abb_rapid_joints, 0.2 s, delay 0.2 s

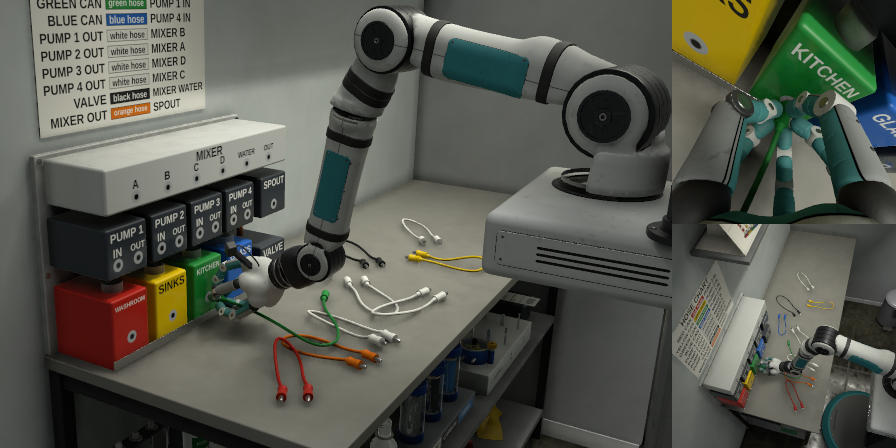R joints 6 72 96 -6 -48 110, 752 -55 59, 87 -2 -49, -17 -95 -27, 17, tips 0 -16 145, 16 -5 144, 9 12 143, -10 15 145, -18 -6 145. Torso joints 878. Base. Camera -95 1097 641, 44 -85 -29, -88 -47 3
MoveAbsJ [6.3,71.9,95.5,-6.1,-48.5,109.7], vmax, fine, tool0;
g_MoveTo 16.7;
Set_thumb [0.0,-16.1,144.6];
Set_index [16.0,-5.5,144.0];
Set_middle [8.6,12.2,143.3];
Set_ring [-10.3,14.8,144.7];
Set_little [-17.8,-5.9,144.8];
Set_torso [878.2];
Set_base [0.0,0.0,0.0];

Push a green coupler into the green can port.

MoveAbsJ [6.5,76.3,93.5,-6.0,-59.1,109.3], vmax, fine, tool0;
g_MoveTo 14.9;
Set_thumb [0.0,-15.9,144.5];
Set_index [15.9,-5.5,144.0];
Set_middle [8.6,12.3,143.3];
Set_ring [-9.0,12.8,143.8];
Set_little [-15.4,-5.2,143.9];
Set_base [0.1,-0.1,0.0];
